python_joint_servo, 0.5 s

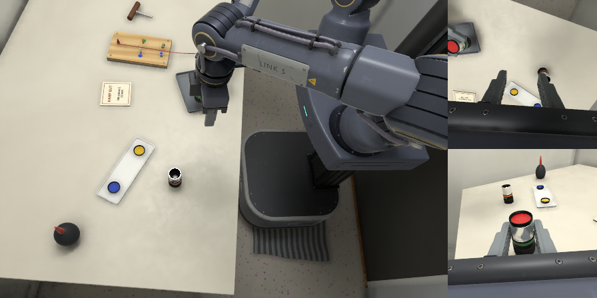R joints 56 87 57 115 -30 -3 99, 481 -2 82, 46 86 -22, 88 -47 -1, 34. L joints 15 34 40 93 -42 74 -136, 478 157 217, 0 1 -100, -8 100 1, 46. Torso joints 532. Camera 540 527 787, -14 -43 -89, -99 6 13
right.servo_j([0.976, 1.521, 0.995, 2.001, -0.526, -0.049, 1.731])
right.gripper.move(0.034)
left.servo_j([0.257, 0.594, 0.697, 1.626, -0.736, 1.284, -2.380])
left.gripper.move(0.046)
torso.move(0.532)

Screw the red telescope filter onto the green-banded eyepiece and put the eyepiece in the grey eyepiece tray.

right.servo_j([1.067, 1.619, 0.981, 1.958, -0.577, -0.004, 1.663])
right.gripper.move(0.023)
left.servo_j([0.319, 0.538, 0.686, 1.616, -0.700, 1.299, -2.391])
